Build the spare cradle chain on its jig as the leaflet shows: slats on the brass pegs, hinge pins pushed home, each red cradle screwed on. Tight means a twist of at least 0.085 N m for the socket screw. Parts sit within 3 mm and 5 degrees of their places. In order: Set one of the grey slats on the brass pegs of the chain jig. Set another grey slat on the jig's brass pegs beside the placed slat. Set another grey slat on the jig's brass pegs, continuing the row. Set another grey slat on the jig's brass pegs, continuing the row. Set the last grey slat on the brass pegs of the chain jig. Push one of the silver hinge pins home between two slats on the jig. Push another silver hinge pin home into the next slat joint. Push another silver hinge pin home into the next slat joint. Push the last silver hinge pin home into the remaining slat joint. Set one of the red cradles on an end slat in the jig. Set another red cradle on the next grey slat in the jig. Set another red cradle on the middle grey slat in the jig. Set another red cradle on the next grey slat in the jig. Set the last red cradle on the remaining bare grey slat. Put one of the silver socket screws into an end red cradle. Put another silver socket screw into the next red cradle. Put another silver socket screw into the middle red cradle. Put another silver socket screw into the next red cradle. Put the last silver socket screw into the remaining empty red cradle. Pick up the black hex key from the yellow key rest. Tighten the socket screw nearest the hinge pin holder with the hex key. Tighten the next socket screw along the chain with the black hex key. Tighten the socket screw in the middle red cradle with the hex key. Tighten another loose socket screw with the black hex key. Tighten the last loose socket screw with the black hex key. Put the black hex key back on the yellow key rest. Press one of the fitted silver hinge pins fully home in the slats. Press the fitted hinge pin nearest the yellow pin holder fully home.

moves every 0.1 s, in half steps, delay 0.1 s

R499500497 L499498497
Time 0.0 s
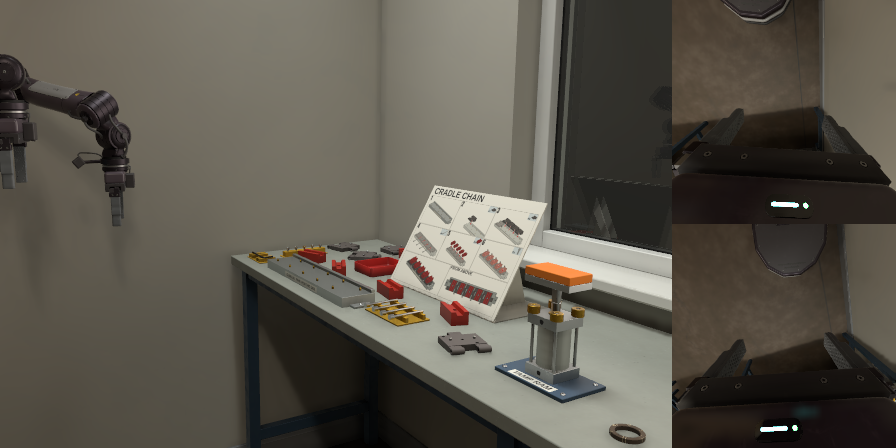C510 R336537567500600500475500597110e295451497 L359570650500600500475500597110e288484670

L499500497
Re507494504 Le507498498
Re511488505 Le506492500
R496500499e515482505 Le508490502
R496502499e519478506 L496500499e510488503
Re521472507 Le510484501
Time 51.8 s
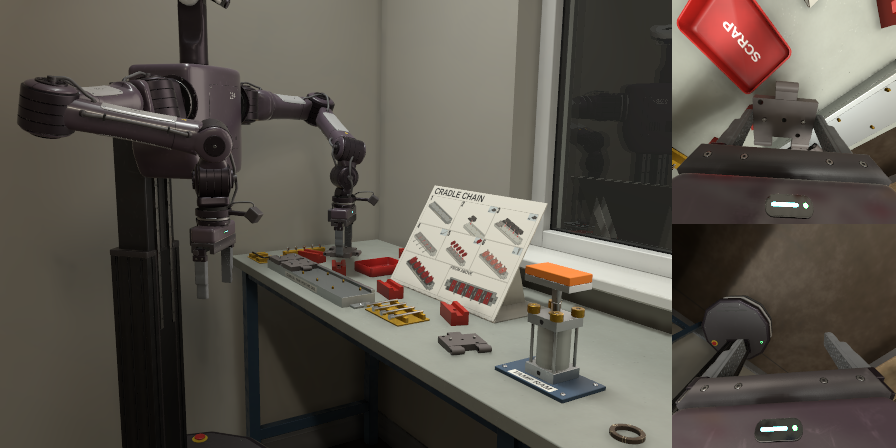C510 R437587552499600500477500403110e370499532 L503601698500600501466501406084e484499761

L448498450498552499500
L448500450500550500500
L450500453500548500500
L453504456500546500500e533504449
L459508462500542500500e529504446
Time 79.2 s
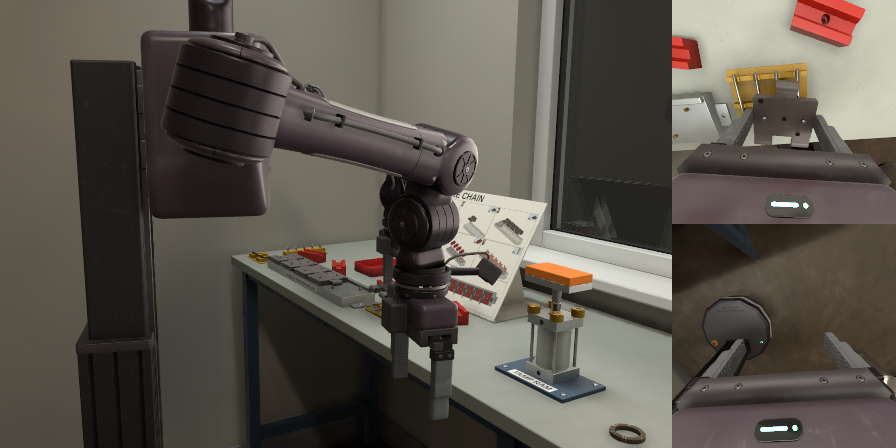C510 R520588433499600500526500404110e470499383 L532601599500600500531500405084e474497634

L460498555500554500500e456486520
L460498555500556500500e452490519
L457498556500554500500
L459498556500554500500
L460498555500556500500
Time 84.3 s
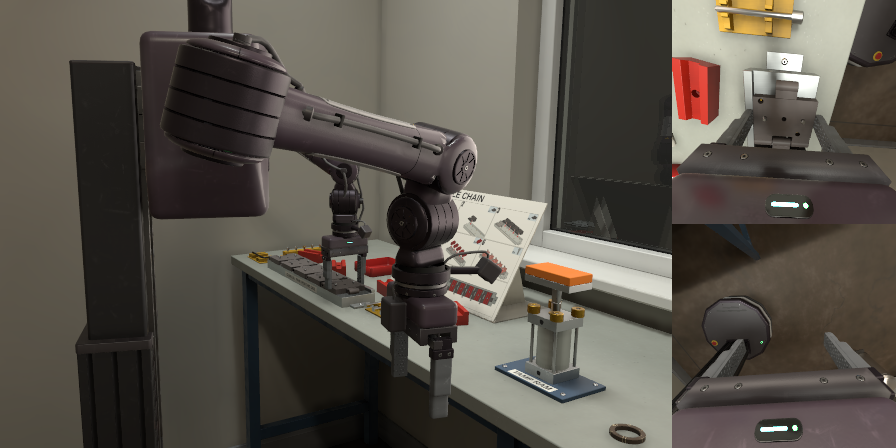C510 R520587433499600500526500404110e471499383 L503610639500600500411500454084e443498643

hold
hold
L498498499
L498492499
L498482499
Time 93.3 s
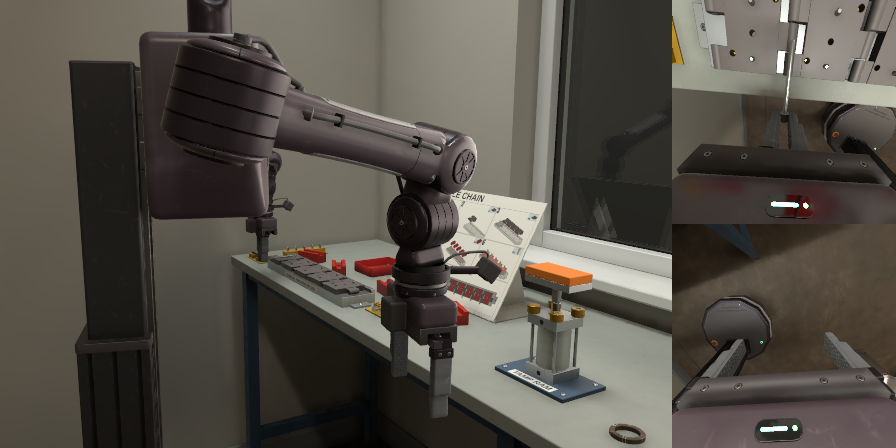C510 R520587433499600500526500404110e471499383 L446607695500600500547500412010e415497640

L463506478
L461508477500502500500e470500489
L470510482
L481512488
L488512492497500501500
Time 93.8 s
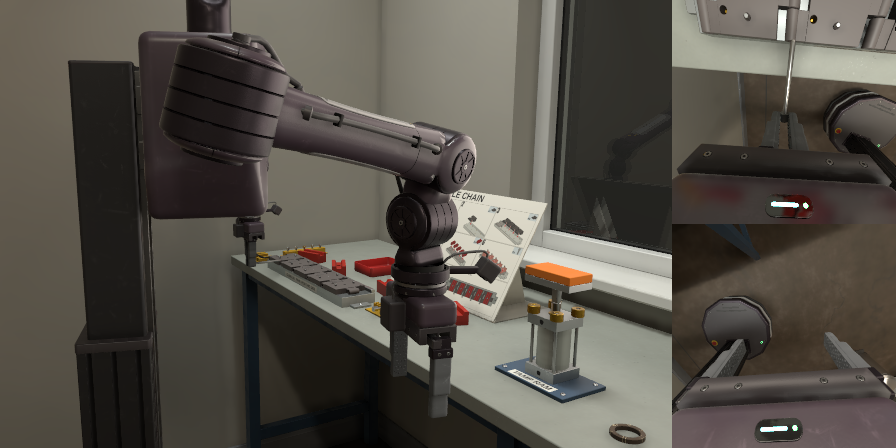C510 R520587433499600500526500404110e471499383 L437610691500600500546500411010e408496637

L497510497
L498506499
hold
hold
hold
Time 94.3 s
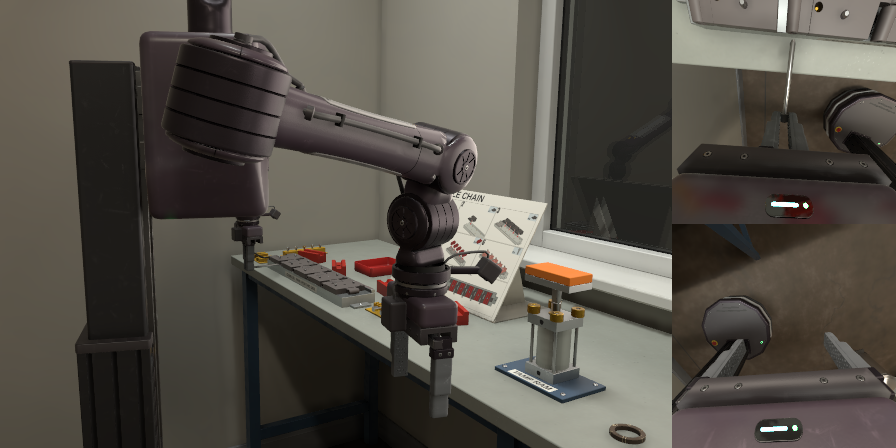C510 R520587433499600500526500404110e471499383 L436612690500600499546499411010e410496637

hold
L503498499502496501500
L506498500
L508498502503498499500
L507496504
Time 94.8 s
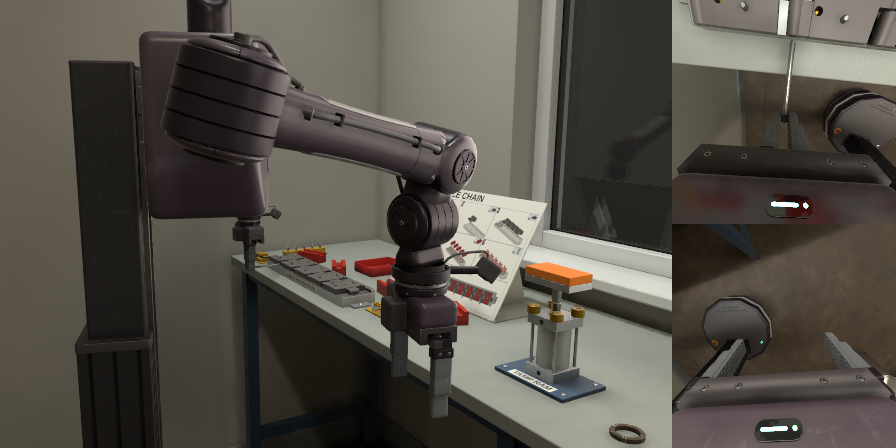C510 R520587433499600500526500404110e471499383 L437612690499600500548500412010e410496637

L506496502
L508498502
L508498502
L508498502
L508498502
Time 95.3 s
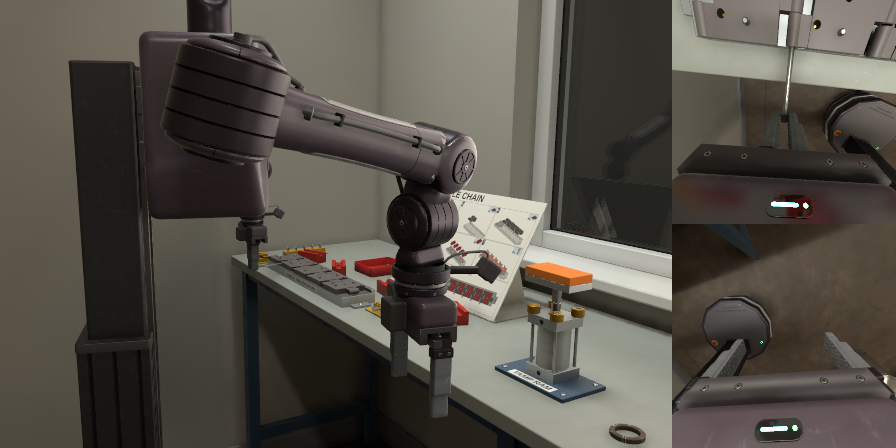C510 R520587433499600500526500404110e471499383 L439612692500600501548501412010e411497638

L508498502
L508498502
L510496503
L509496505
L509498505
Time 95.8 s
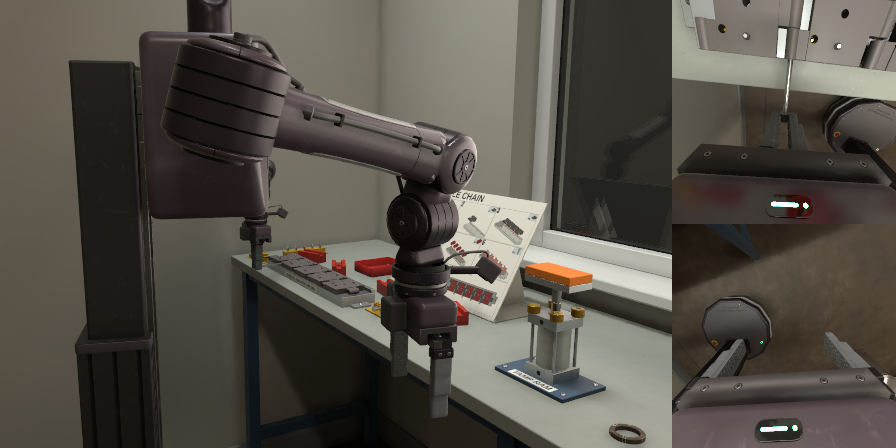C510 R520587433499600500526500404110e471499383 L442612693500600501548501412010e414497639

L508498502
L508498502
L508496502
L510496503
L510498503
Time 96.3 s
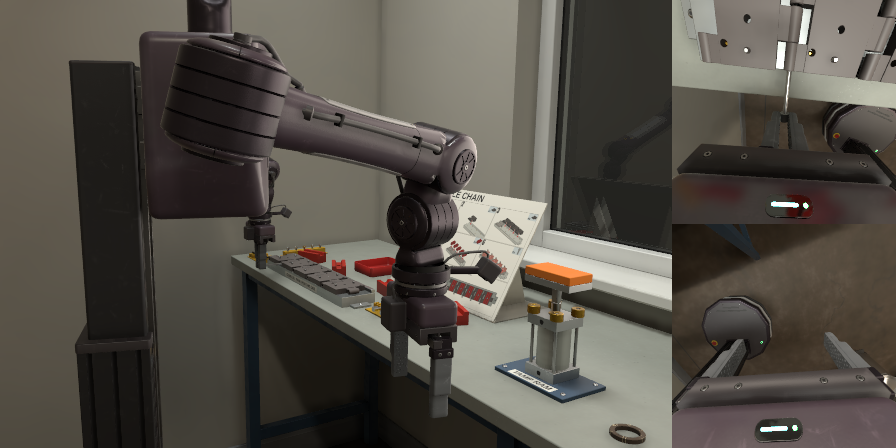C510 R520587433499600500526500404110e471499383 L444612694500600501548501412010e417497640

L510498503
L507498504
L510498503
L510496503
L507496504
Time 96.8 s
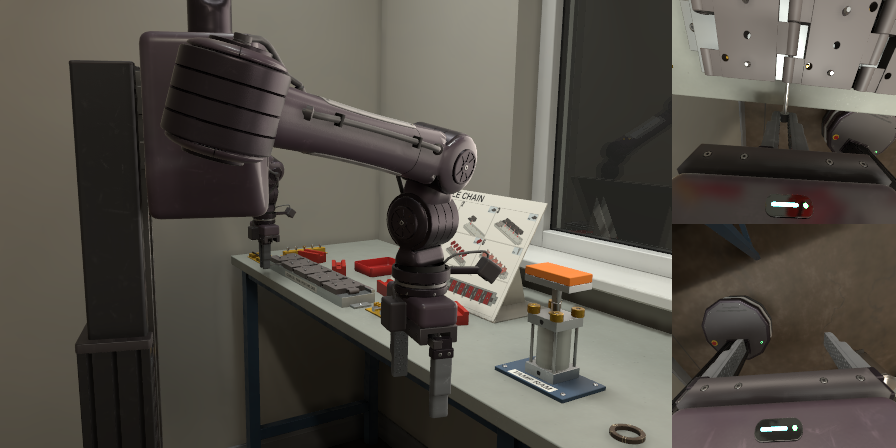C510 R520587433499600500526500404110e471499383 L447612696500600501548500412010e420498641

L508498502
L510498503
L510498503
L508496502
L508496502
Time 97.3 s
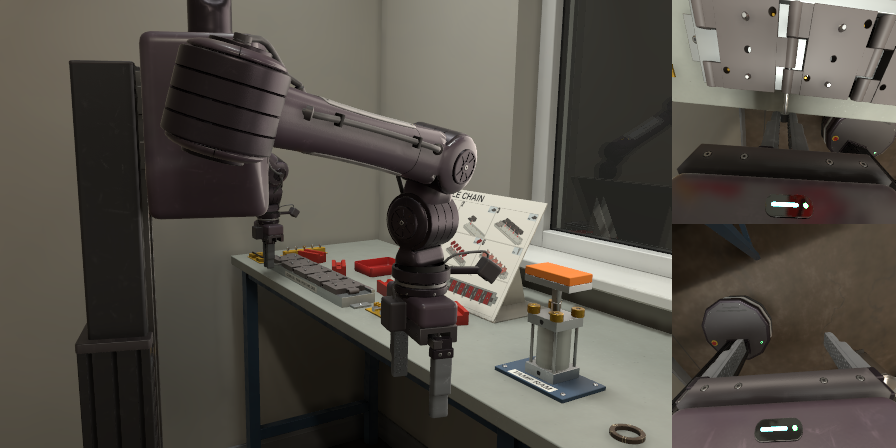C510 R520587433499600500526500404110e471499383 L450612697500600501548500412010e423498641

L510498503
L510498503
L508496502
L508496502
L510498503
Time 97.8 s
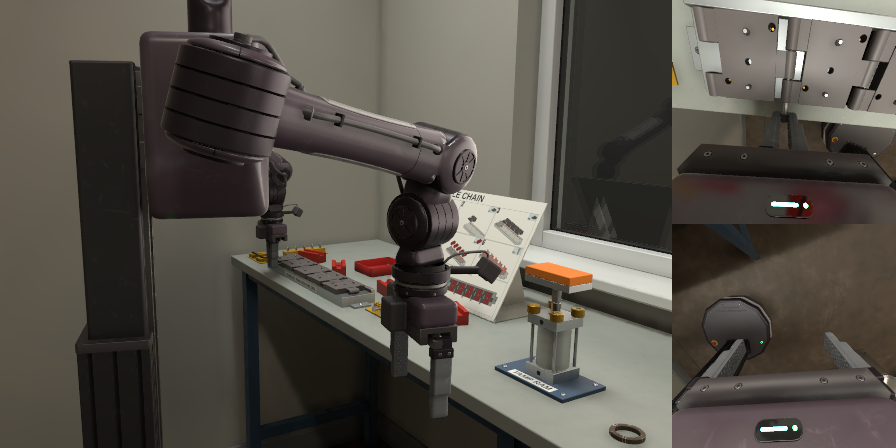C510 R520587433499600500526500404110e471499383 L453612699500600501548501412010e425499642

L510498503
L508498502
L508496502
L510496503
L510498503
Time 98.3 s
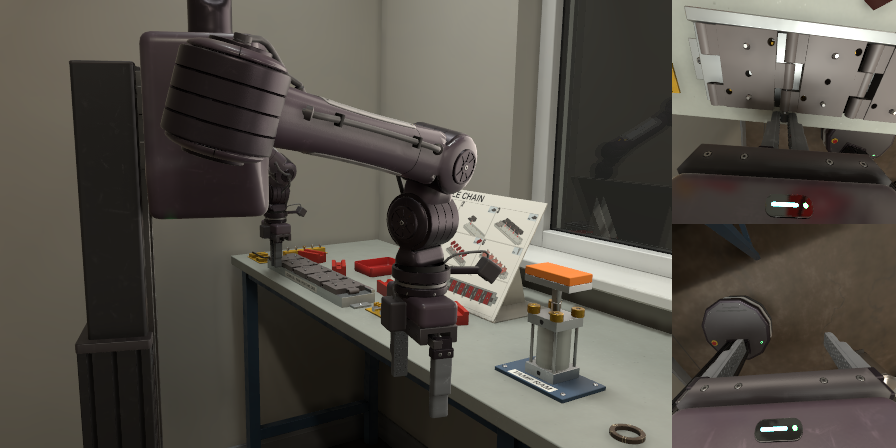C510 R520587433499600500526500404110e471499383 L455612700500600501548501412010e428499642

L508498502
L506496502
hold
hold
L501498498500500500500
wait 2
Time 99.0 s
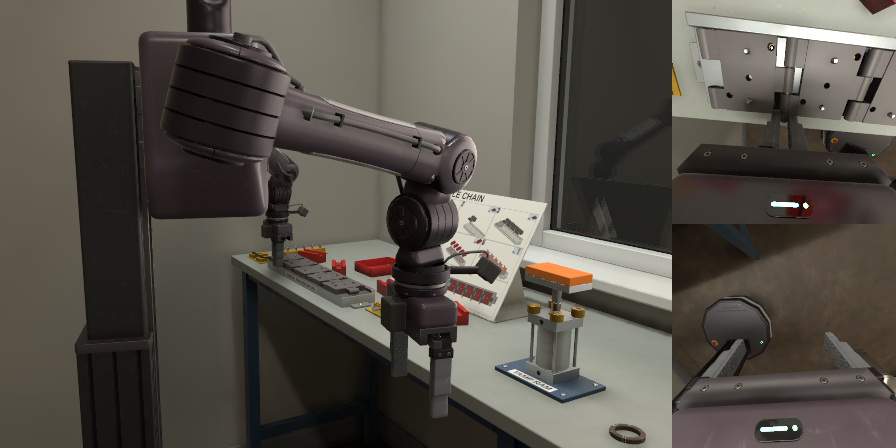C510 R520587433499600500526500404110e471499383 L456612701499600500548500412010e431500643

hold
L499498497
hold
hold
hold
L499498497500500500516
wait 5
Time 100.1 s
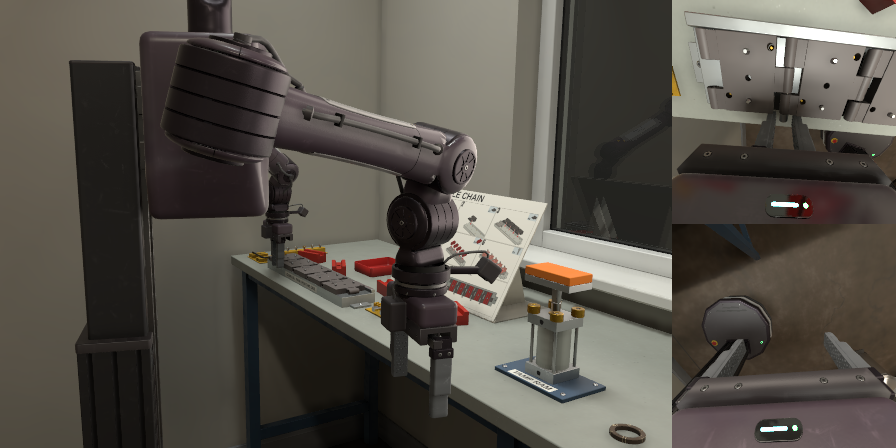C510 R520587433499600500526500404110e471499383 L456612701499600500548500412026e430500643

L498494499
L500488500
L502480501
L501470498
L500466492501498498500
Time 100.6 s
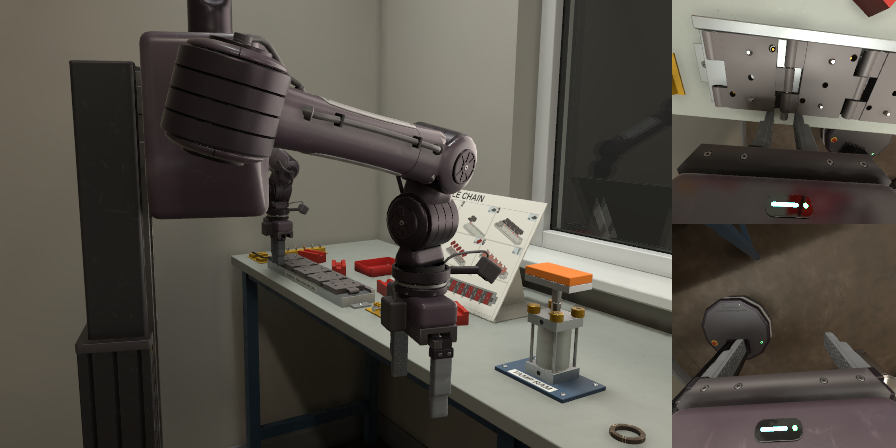C510 R520587433499600500526500404110e471499383 L456610701499600500548500412026e430500643

L507468477
L518474462
L535484442
L546492426
L550496419
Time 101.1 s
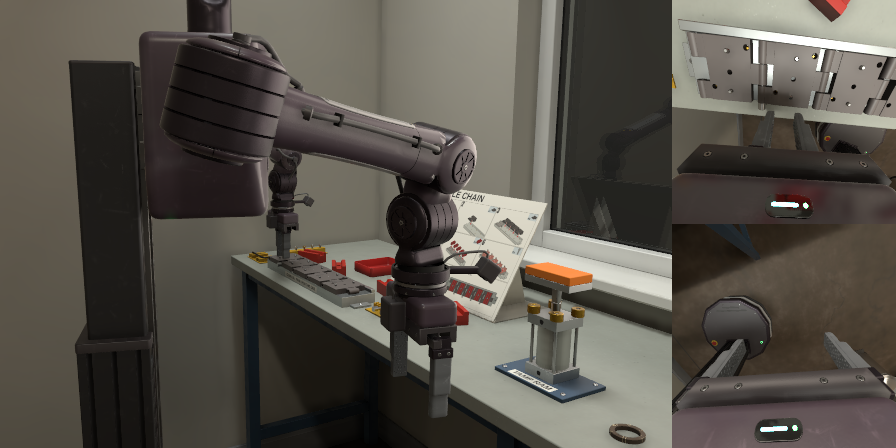C510 R520587433499600500526500404110e471499383 L462603691500600500549500413026e421498641

L553498416500502500500
L554498414
L554498414
L555500412
L557500413
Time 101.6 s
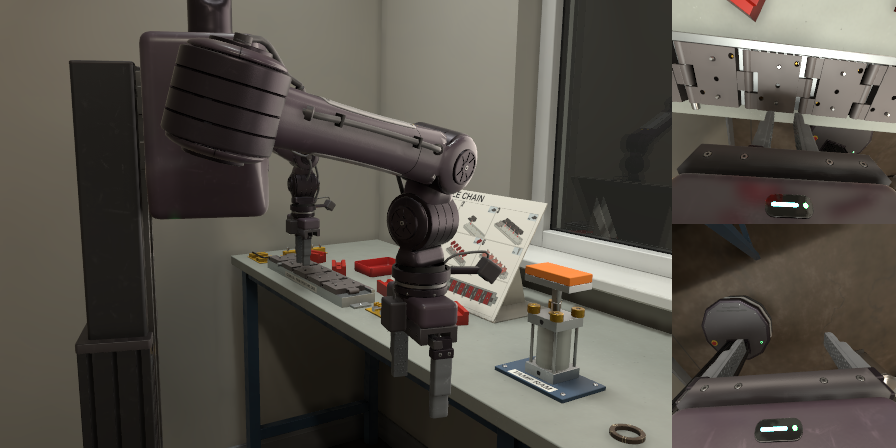C510 R520587433499600500526500404110e471499383 L476603670500600501548501412026e418497640

L556498415
L554498414
L554500414
L556500415
L556498415
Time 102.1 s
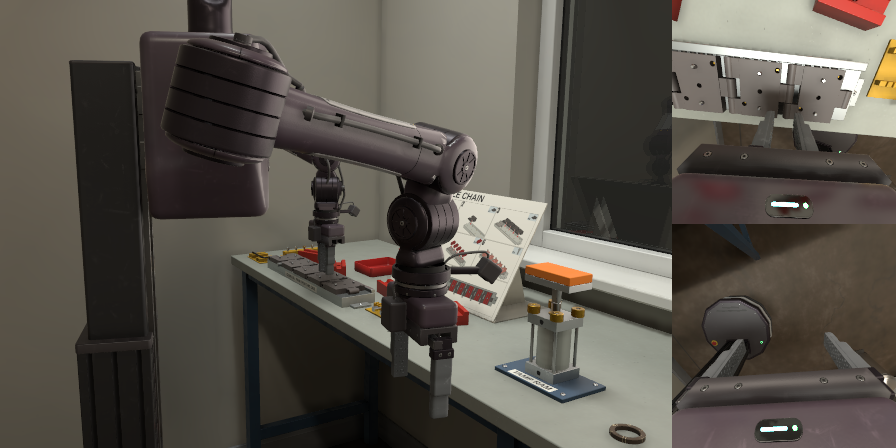C510 R520587433499600500526500404110e471499383 L493603644500600501548501412026e427498642

Re503500499 L553498416e566500504
L553498416e573500502
L555498417e578500497
L553502418e582504492
L552502422e581502488
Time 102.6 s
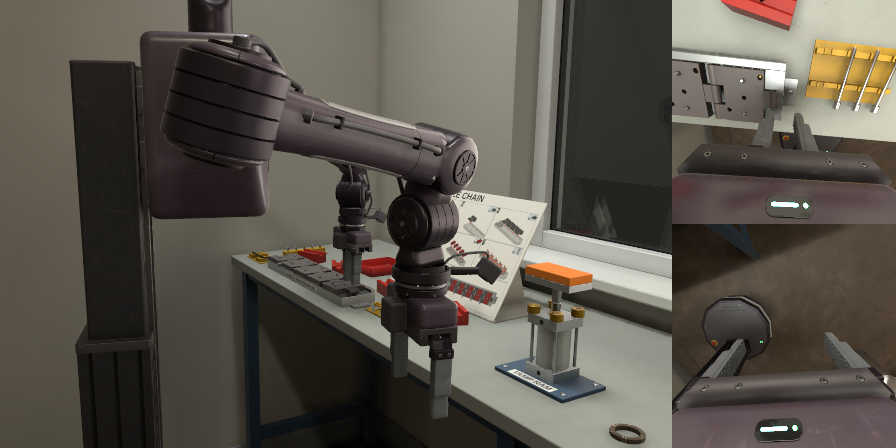C510 R520587433499600500526500404110e470500383 L509603621500600501548501412026e445499643

L545508428
L541514437
L526518458
L513518479
L502512492
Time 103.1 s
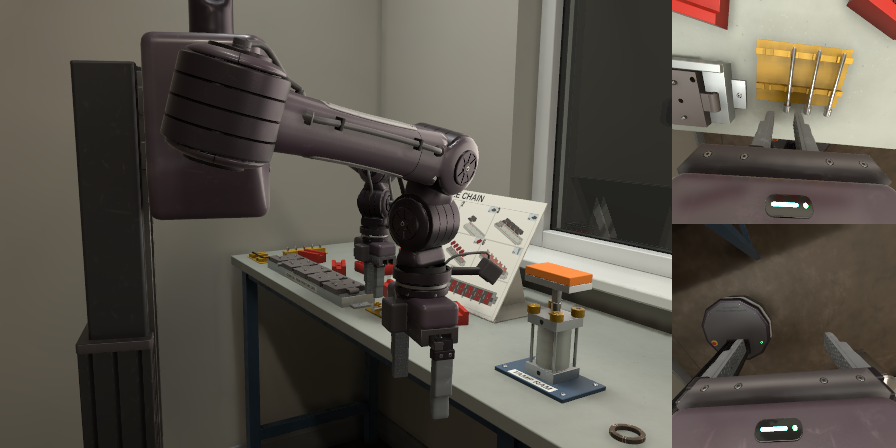C510 R520587433499600500526500404110e470500383 L520607605500600501548501412026e464500639

hold
hold
L498498499
L498500499
L496508499501502498500
L494516498
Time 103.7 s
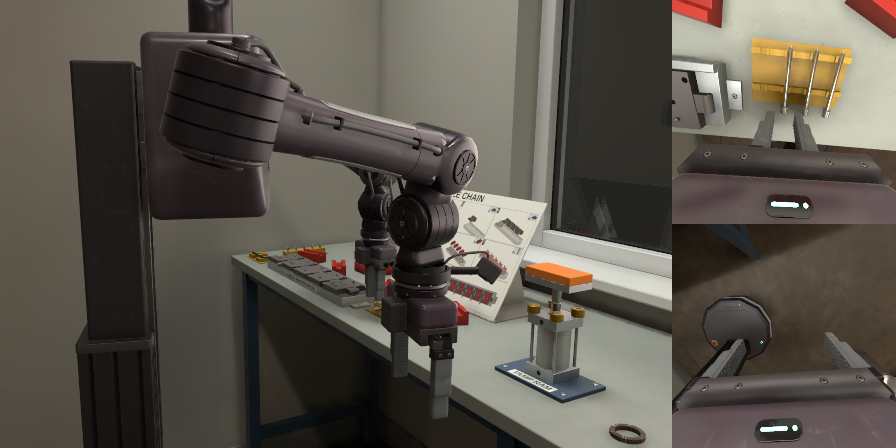C510 R520587433499600500526500404110e470500383 L520608604500600500548500412026e466501638

L494522498498502499500
L496526501
L497524501
L497518501
L498510499
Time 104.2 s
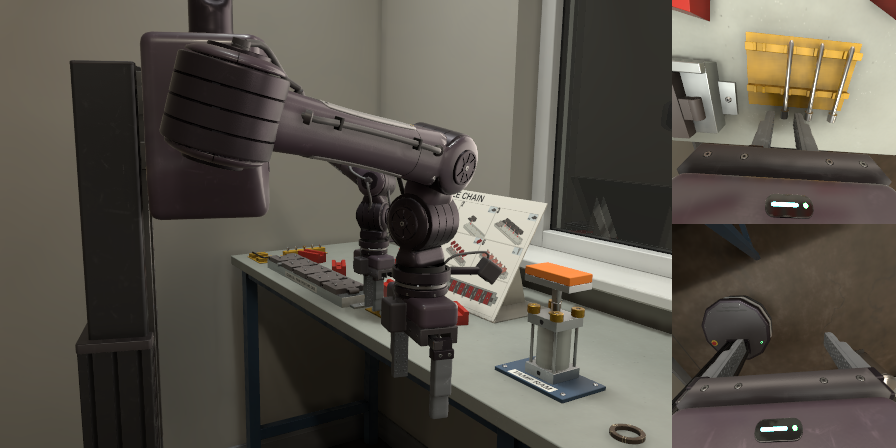C510 R520587433499600500526500404110e470500383 L519614604500600500547500412026e467504638

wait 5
L497498501
hold
hold
L497500501500500500474
hold
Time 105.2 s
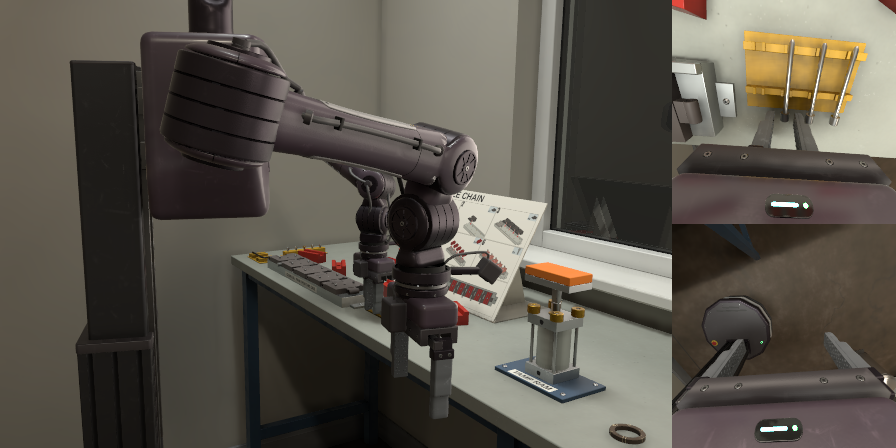C510 R520587433499600500526500404110e470500383 L519615604500600500547500412026e467504638

hold
hold
hold
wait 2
L498492499
L498484499
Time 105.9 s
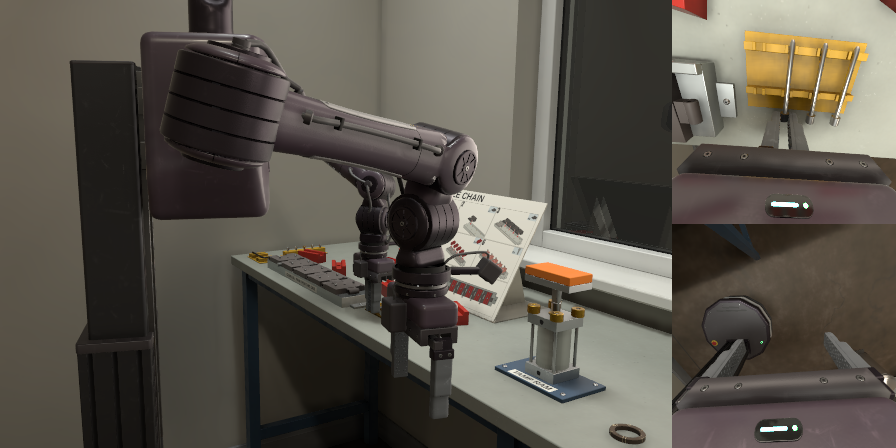C510 R520587433499600500526500404110e470500383 L519615604500600500547500412010e467504638

L500474500
L499466502
L491462510
L478462523
L463468539
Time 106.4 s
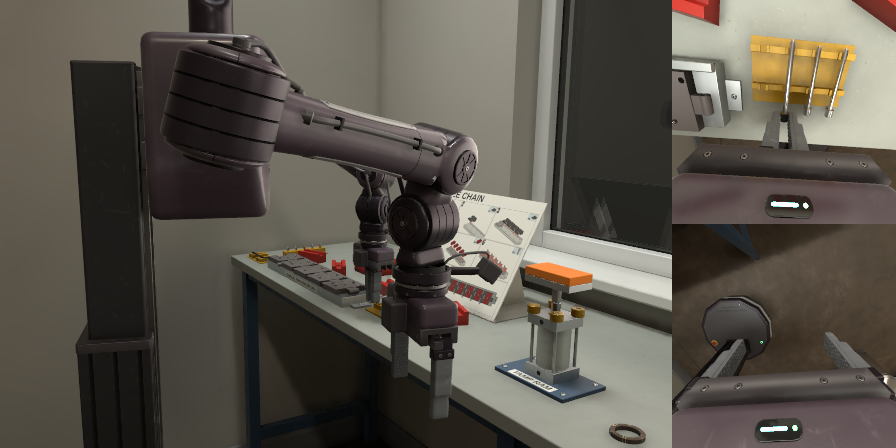C510 R520587433499600500526500404110e470500383 L518608605500600500547500412010e463502639

L450478553
L440488565
L434494571
L432498577
L429498579
